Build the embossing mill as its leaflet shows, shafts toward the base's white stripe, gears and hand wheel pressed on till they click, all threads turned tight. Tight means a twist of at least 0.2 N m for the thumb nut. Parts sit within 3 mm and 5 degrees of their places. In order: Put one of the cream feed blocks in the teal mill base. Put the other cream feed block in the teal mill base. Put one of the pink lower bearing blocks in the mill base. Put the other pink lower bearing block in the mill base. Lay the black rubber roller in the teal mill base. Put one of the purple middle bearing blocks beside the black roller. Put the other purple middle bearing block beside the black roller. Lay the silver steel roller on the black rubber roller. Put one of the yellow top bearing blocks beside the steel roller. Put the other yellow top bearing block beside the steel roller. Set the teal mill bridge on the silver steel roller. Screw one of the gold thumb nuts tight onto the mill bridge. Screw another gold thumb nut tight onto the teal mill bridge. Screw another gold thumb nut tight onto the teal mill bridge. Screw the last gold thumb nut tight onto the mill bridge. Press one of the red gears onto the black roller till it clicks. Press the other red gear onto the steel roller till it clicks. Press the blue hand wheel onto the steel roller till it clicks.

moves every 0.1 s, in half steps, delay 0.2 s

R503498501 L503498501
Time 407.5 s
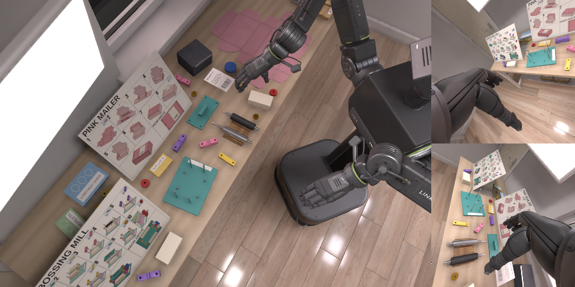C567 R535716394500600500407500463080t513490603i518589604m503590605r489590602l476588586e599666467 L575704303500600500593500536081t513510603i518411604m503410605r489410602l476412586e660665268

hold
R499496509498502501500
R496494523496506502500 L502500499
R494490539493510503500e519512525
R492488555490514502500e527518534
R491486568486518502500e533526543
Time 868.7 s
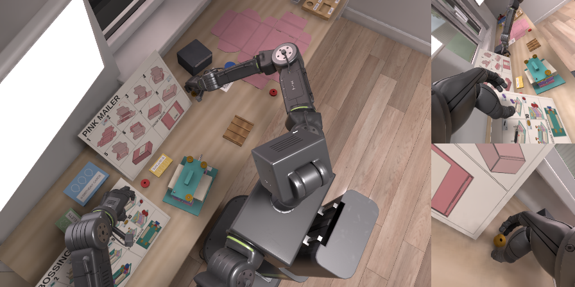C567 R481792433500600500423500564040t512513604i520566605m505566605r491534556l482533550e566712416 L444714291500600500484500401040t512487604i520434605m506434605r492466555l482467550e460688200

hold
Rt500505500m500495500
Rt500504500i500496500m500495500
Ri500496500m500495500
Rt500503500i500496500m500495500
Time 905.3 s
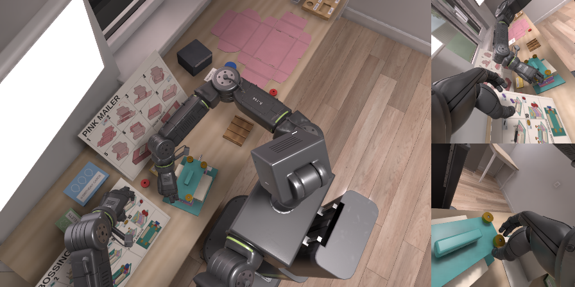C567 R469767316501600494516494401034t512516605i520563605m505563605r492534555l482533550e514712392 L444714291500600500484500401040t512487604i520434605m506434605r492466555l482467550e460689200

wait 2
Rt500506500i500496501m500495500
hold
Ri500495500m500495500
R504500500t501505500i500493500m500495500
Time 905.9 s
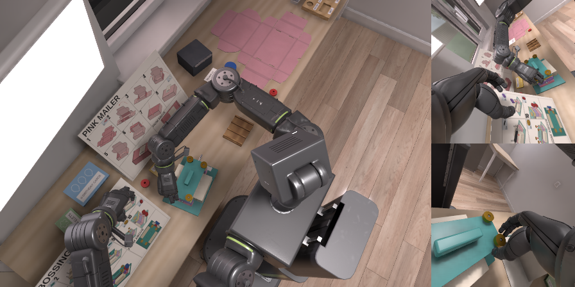C567 R469767315501600494516494401030t512518605i520561606m505560605r492534555l482533550e514713392 L444714291500600500484500401040t512487604i520434605m506434605r492466555l482467550e460689200

Rt501501500i500493500m500495500
Ri500494500m500495500
Ri500498500m500494500
Rt502516496i499492497m500494497r500500499l501500499
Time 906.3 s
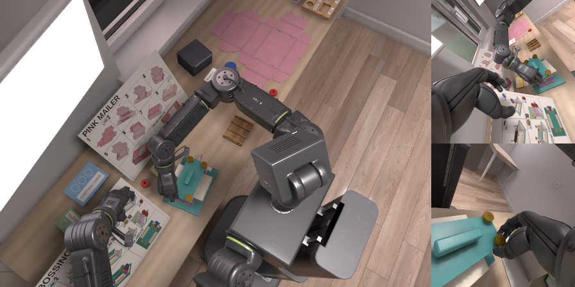C567 R469767315501600494516494401022t511519605i520555606m505554606r492534555l482533550e514713392 L444714291500600500484500401040t512487604i520434605m506434605r492466555l482467550e460689200

Rt504531489i498486495m499489494r500500498l501500498
Rt507540481i497481492m499484490r500500497
Rt508537482l500500498
Ri497479491m500483491r500500498l500500498
Rr500500498
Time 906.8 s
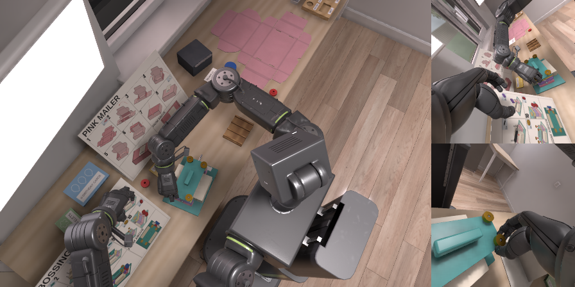C567 R469767315501600494516494401015t509524604i520553605m505552605r492534553l482533548e514713392 L444714291500600500484500401040t512487604i520434605m506434605r492466555l482467550e460689200

Rt511533484r500500498l501501498
hold
Rt513532483i490481491r500500498l500500498
hold
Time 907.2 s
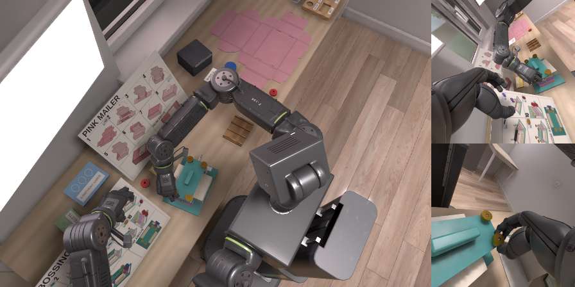C567 R468767315501600494515494401010t507527603i527550605m508550604r492534551l482533546e514713392 L443714290500600500484500401040t512487604i520434605m506434605r492466555l482467550e460689200

hold
R508500503500512500500t515533483i495478490r500501498l500501499
R505500502500526500500
R508500503500534500500
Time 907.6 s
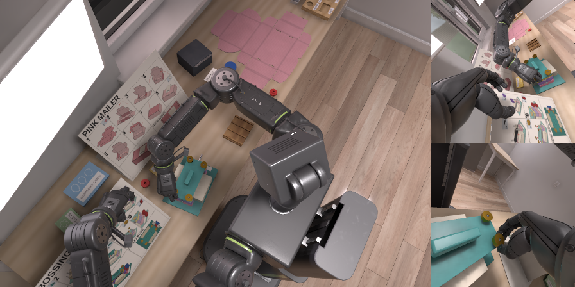C567 R469767315501600494516494401012t506526603i521552605m507550604r492533549l482533544e514713392 L444714291500600500484500401040t512487604i520434605m506434605r492466555l482467550e460688200

R510498503500538500500t516533482i499478490m497488493r500501499l500501499
R510498503500538500500e516474517
R511498500499536498500e512468514
R513498499499526498500t517531483m499490496r499501500e507478508
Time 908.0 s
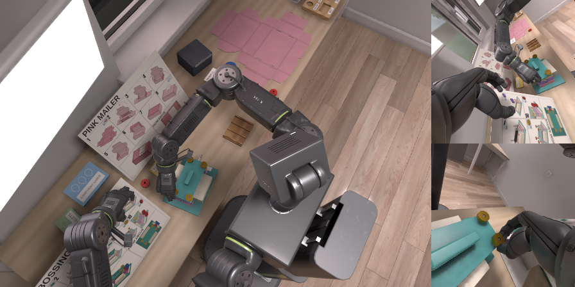C567 R468767315499600494498494400009t507528603i518552605m507548603r492535547l482535543e516711394 L443714291500600500484500401040t512487604i520434605m506434605r492466555l482467550e460688200

R513498499i496477489m499492497
hold
hold
R513498499500500500500t518531482i495476488m500497498
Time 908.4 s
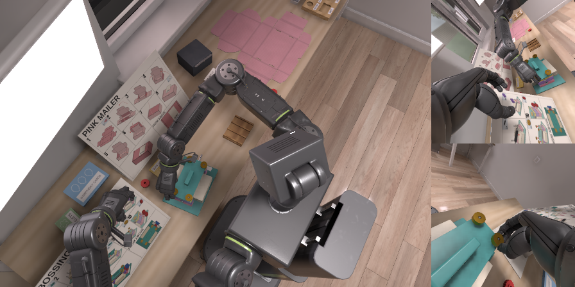C567 R468767315499600494481494402006t507529602i520552605m505545602r491536547l482535543e518707396 L443714291500600500484500401040t512487604i520434605m506434605r492466555l482467550e460688200

R504498500
hold
Ri494475487m500498499
Rt518530483i494474487m500500501
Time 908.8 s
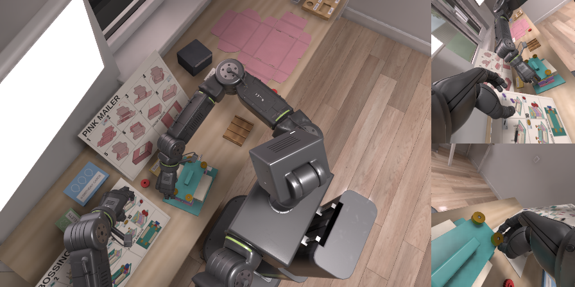C567 R467767316499600494481494402004t508530602i522552605m505542601r491536547l482535543e518707396 L443714291500600500484500401040t512487604i520434605m506434605r492466555l482467550e460688200

R504498500
hold
R504498500
Rt517529484i497475488m500494496
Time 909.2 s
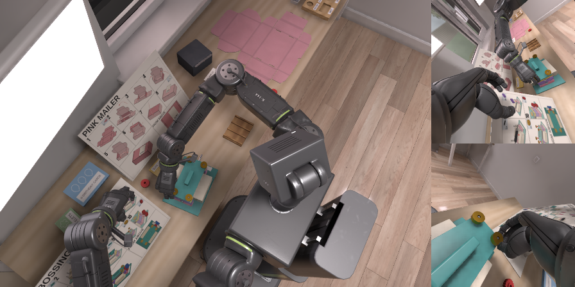C567 R467767316499600494481494402004t509530602i520553606m505542602r491536547l482535543e518708396 L444714291500600500484500401040t512487604i520434605m506434605r492466555l482467550e460688200

Rt516528485i497476489m500495496
Rt507513495i500489496m500499499
Rt496498500i502502501m500503502
Rt496497500i501503501m500504502
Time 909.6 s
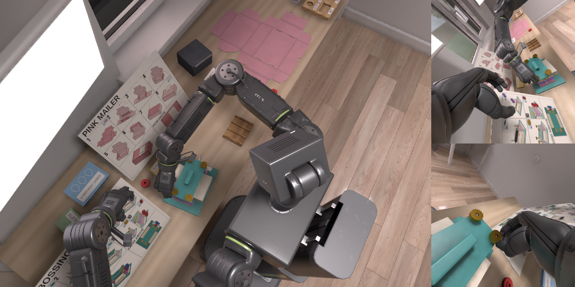C567 R466767316499600494481494402000t513532602i517551605m505539600r491536547l482535543e518708396 L443714291500600500484500401040t512487604i520434605m506434605r492466555l482467550e460688200

Ri501503500m500504501
Rt501498500i501502500m500504501
Rt502497500i500503500m500504501
Rt504490501i500508499m500516503r500499503l500499501
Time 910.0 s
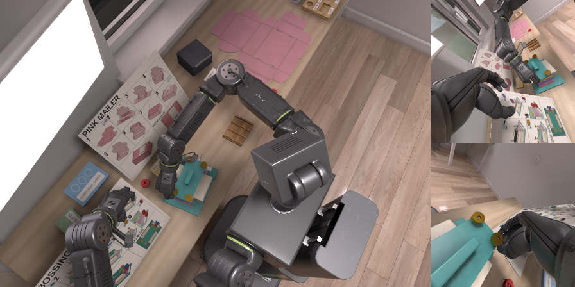C567 R467767316499600494481494402008t507528602i519556606m505543601r491536547l482535543e518708396 L444714291500600500484500401040t512487604i520434605m506434605r492466555l482467550e460689200

Rt505486501i500508499m500521503l501498504
Rt506487501i501504499r501498504l500499503
Rt503495501m500506501r500499505l501498503
Ri500499500l500499504
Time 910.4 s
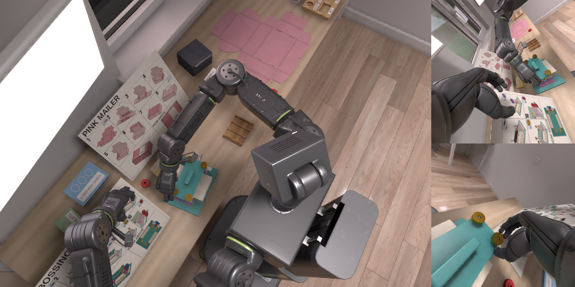C567 R468767316499600494481494402032t511517603i519563605m505561604r491535550l482534545e518708396 L444714291500600500484500401040t512487604i520434605m506434605r492466555l482467550e460688200

Rt502501501m500498500
Rr500500502
Rt502502500
Rt503502500
hold
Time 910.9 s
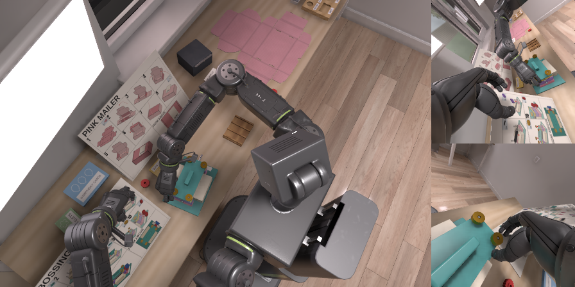C567 R467767316499600494481494402036t512514605i520563605m505563605r491534555l482533549e518708396 L444714291500600500484500401040t512487604i520434605m506434605r492466555l482467550e460688200

Rt503503500
hold
R508490499500496500500
R512474497500490500500t503504500
R514470497500478500500
R511478500500464500500t500501500
R505490502500454500500t498499500
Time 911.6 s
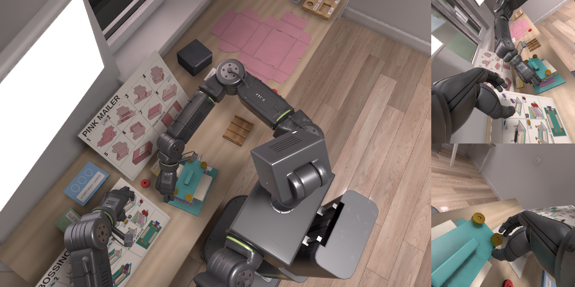C567 R468765315499600494483494402034t514516605i520563605m505563605r491534555l482533550e518707396 L444714291500600500484500401040t512487604i520434605m506434605r492466555l482467550e460689200

R503496503498450501500
R503496501498452501500e477514475
R503496501500454500500
R503496501500466500500
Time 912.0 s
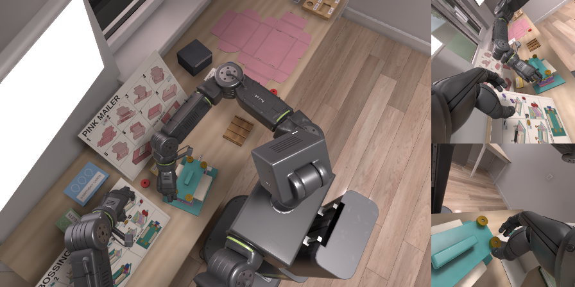C567 R469763316500600494508494401033t513517605i520563605m505563605r491534555l482533550e515711393 L444714291500600500484500401040t512487604i520434605m506434605r492466555l482467550e460688200

hold
hold
hold
hold
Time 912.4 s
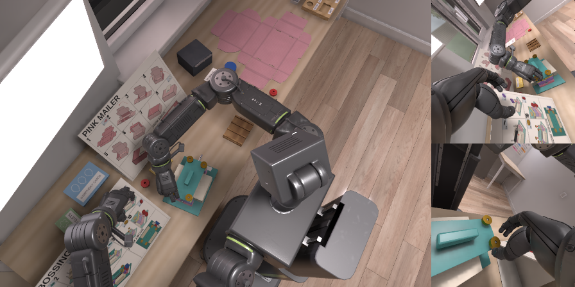C567 R469762316502600494530494405033t513517605i520563605m505563605r491534555l482533550e512712390 L444714291500600500484500401040t512487604i520434605m506434605r492466555l482467550e460689200

hold
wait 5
R505508502 Le498492501
R507516501502500499500
R507522501
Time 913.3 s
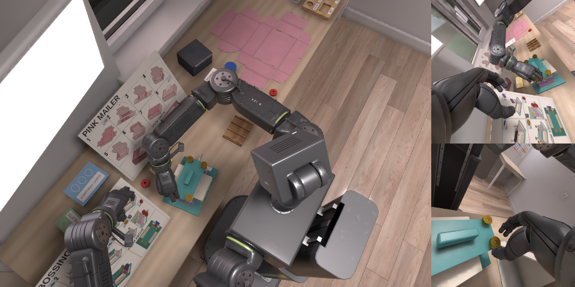C567 R469762316502600494530494405033t513517605i520563605m505563605r491534555l482533550e512712390 L444714291500600500484500401040t512487604i520434605m506434605r492466555l482467550e460689200

R504522500
hold
R503506501
hold
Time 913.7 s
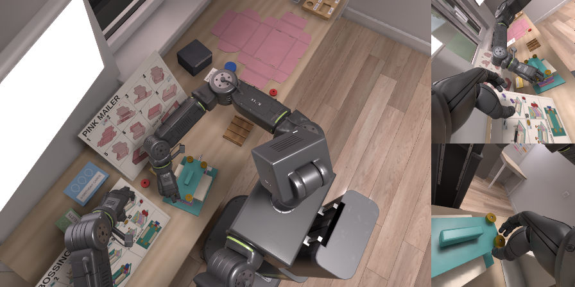C567 R470766316502600495530494405033t513517605i520563605m505563605r491534555l482533550e512713389 L444714291500600500484500401040t512487604i520434605m506434605r492466555l482467550e460688200

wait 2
Rt500505500i500496500m500496500
hold
Rt500505500i500496500m500496500
Rt500504500i500496500m500496500
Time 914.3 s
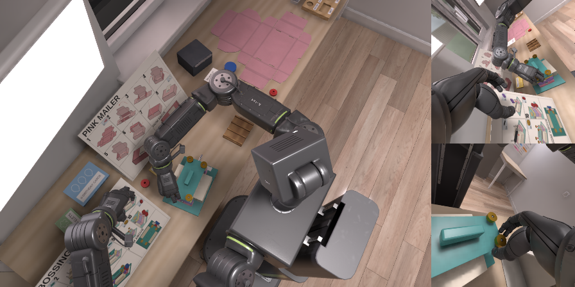C567 R470767316502600495530494405031t513517605i520562605m505562605r491534555l482533550e512713389 L444714291500600500484500401040t512487604i520434605m506434605r492466555l482467550e460688200

Rt500499500i500496500m500496500
Ri500496500m500496500
Ri500496500m500501500
Ri500495500
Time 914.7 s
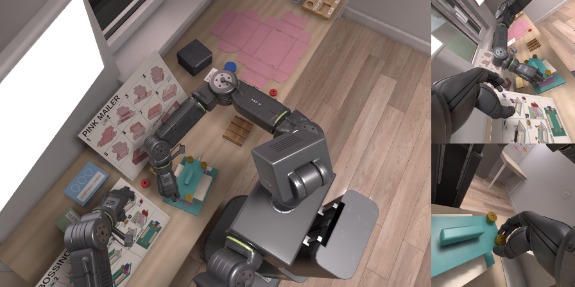C567 R470767316502600495530494405022t512521605i520556605m505556605r491534555l482533550e512713389 L444714291500600500484500401040t512487604i520434605m506434605r492466555l482467550e460688200

Rt500506499i500498499m500498499
Rt502518495i499493497m500491497r500500498l501501499
Rt503530489i498487495m500486495l501500498
Rt506535483i497482493m499483492r500500497l501500498
Rm499483492l501500498
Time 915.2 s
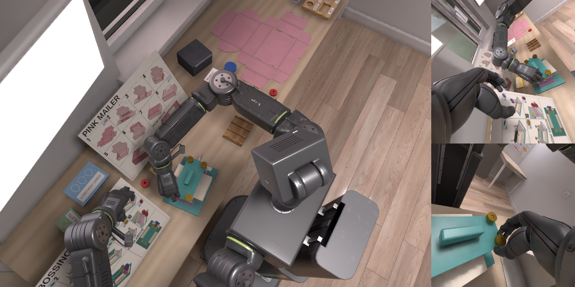C567 R470767316502600495530494405018t511523604i520554605m505555605r491534554l482533549e512713389 L444714291500600500484500401040t512487604i520434605m506434605r492466555l482467550e460688200

Rt507534483i497481493m500482492r500500498l501500498
Rt508534483r500500498l500500498
Ri497481492r500500498l500500498
hold
Rm495482491r500500498l500501498
